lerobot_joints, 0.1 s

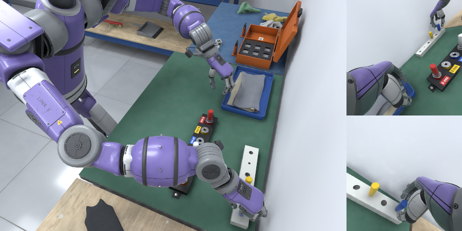R joints 88 24 -59 54 40 -52 29, 723 -194 69, 7 0 -100, 100 0 7, 34, tips 15 22 124, 24 71 125, 7 72 126, -10 40 66. L joints 74 64 -60 113 47 -54 38, 527 235 102, 7 -2 -100, -96 26 -7, 35, tips 15 -22 124, 24 -72 125, 6 -72 125, -10 -40 66. Torso joints 437. Base. Camera 648 -516 731, -27 63 -73, 92 40 0
{"right_j1.pos": 87.6, "right_j2.pos": 24.4, "right_j3.pos": -59.4, "right_j4.pos": 53.8, "right_j5.pos": 40.4, "right_j6.pos": -51.8, "right_j7.pos": 29.4, "right_grip.pos": 36, "right_thumb_x.pos": 14.7, "right_thumb_y.pos": 22.2, "right_thumb_z.pos": 124.2, "right_index_x.pos": 24.0, "right_index_y.pos": 71.4, "right_index_z.pos": 125.5, "right_middle_x.pos": 6.6, "right_middle_y.pos": 71.8, "right_middle_z.pos": 125.6, "right_ring_x.pos": -9.8, "right_ring_y.pos": 40.0, "right_ring_z.pos": 65.9, "left_j1.pos": 73.7, "left_j2.pos": 63.9, "left_j3.pos": -60.4, "left_j4.pos": 112.9, "left_j5.pos": 47.1, "left_j6.pos": -54.0, "left_j7.pos": 37.9, "left_grip.pos": 37, "left_thumb_x.pos": 14.6, "left_thumb_y.pos": -21.9, "left_thumb_z.pos": 124.4, "left_index_x.pos": 23.6, "left_index_y.pos": -71.9, "left_index_z.pos": 125.0, "left_middle_x.pos": 6.2, "left_middle_y.pos": -72.2, "left_middle_z.pos": 125.3, "left_ring_x.pos": -9.9, "left_ring_y.pos": -40.3, "left_ring_z.pos": 65.8, "t1.pos": 437.0, "forward.pos": 0.0, "left.pos": 0.0, "turn_left.pos": 0.0}

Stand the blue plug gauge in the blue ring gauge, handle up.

{"right_j1.pos": 87.0, "right_j2.pos": 23.8, "right_j3.pos": -59.4, "right_j4.pos": 52.7, "right_j5.pos": 40.1, "right_j6.pos": -50.7, "right_j7.pos": 29.2, "right_grip.pos": 36, "right_thumb_x.pos": 14.8, "right_thumb_y.pos": 22.0, "right_thumb_z.pos": 124.2, "right_index_x.pos": 24.0, "right_index_y.pos": 71.5, "right_index_z.pos": 125.4, "right_middle_x.pos": 6.5, "right_middle_y.pos": 71.1, "right_middle_z.pos": 125.5, "right_ring_x.pos": -9.8, "right_ring_y.pos": 39.9, "right_ring_z.pos": 66.4, "left_j1.pos": 73.7, "left_j2.pos": 63.9, "left_j3.pos": -60.4, "left_j4.pos": 112.9, "left_j5.pos": 47.1, "left_j6.pos": -54.0, "left_j7.pos": 37.9, "left_grip.pos": 36, "left_thumb_x.pos": 14.8, "left_thumb_y.pos": -22.2, "left_thumb_z.pos": 124.4, "left_index_x.pos": 23.5, "left_index_y.pos": -71.2, "left_index_z.pos": 124.9, "left_middle_x.pos": 6.2, "left_middle_y.pos": -71.5, "left_middle_z.pos": 125.2, "left_ring_x.pos": -9.9, "left_ring_y.pos": -40.7, "left_ring_z.pos": 65.5, "t1.pos": 437.0, "forward.pos": 0.0, "left.pos": 0.2, "turn_left.pos": 0.0}
